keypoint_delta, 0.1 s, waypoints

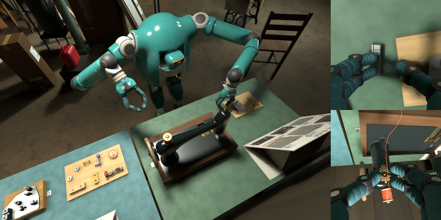R -146 600 462, 50 71 -50, 79 -13 60, 12, tips 0 -15 145, 12 14 146, -12 14 146. L 315 836 643, -2 100 -1, 98 3 21, 25, tips 0 22 145, 12 -21 146, -12 -21 146. Base. Camera 867, -5 80 59, 100 6 0

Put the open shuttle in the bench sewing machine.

R500500499505499505498500499t500500500i500499500m500500500 L495502500505500501496500498t500500500i500499501m500500500 B500500500
